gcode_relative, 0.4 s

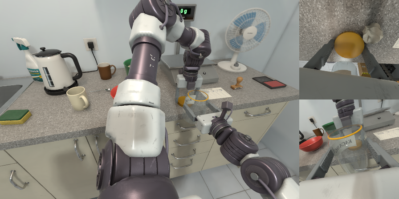R 368 485 78, 0 100 -7, 100 0 0, 93. L 381 602 16, 0 0 -100, 98 -21 0, 81. Camera 74 90 433, 18 79 -59, 97 -23 0

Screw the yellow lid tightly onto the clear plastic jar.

T1 G91 G1 X0.0 Y0.0 Z0.0 A0.0 B0.0 C0.0 S87.2
T2 G91 G1 X-3.0 Y-0.3 Z9.2 A0.0 B0.0 C0.0 S73.0
